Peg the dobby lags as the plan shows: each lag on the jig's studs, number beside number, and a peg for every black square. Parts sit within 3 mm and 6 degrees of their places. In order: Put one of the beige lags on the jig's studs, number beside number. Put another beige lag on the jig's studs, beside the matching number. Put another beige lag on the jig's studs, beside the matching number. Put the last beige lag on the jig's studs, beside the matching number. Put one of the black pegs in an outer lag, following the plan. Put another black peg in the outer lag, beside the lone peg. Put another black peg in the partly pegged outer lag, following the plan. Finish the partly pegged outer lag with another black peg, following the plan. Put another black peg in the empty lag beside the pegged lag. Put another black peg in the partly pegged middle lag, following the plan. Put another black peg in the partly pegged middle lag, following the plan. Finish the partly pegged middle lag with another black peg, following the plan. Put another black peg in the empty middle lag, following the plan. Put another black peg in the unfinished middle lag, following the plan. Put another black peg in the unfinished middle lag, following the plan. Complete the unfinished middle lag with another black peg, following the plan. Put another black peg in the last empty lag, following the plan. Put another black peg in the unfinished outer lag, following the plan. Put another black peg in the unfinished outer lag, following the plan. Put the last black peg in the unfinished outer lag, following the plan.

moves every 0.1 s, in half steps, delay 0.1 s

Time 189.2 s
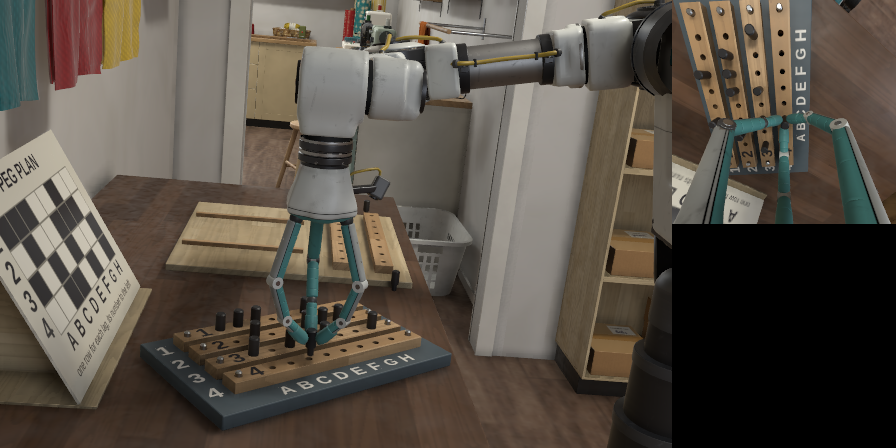C515 R499595472501600500509500400009t500491699i510505699m490506699e523527560

hold
R500498497
R500500494
R498506493
R500514494
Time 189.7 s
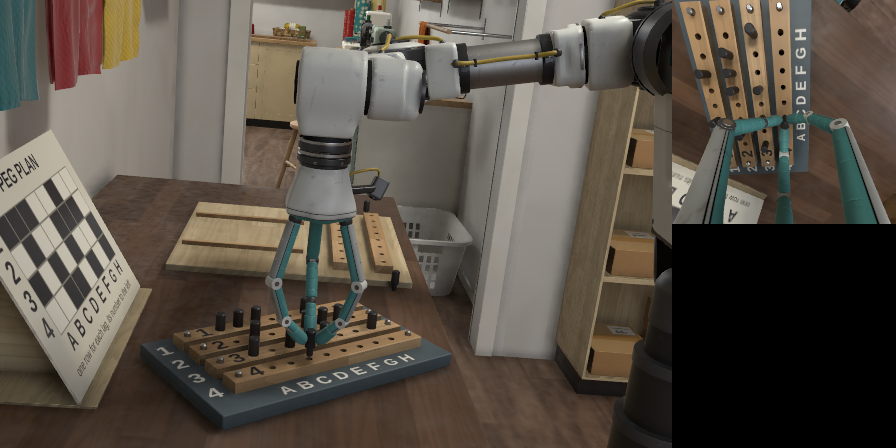C515 R499596471501600500509500400009t500491699i510505699m490506699e523527560

R500520497
R501522498t500504499i495497498m506497498
Rt500501499i498499499m502499499
R501508498t500499500i501500500m499500500
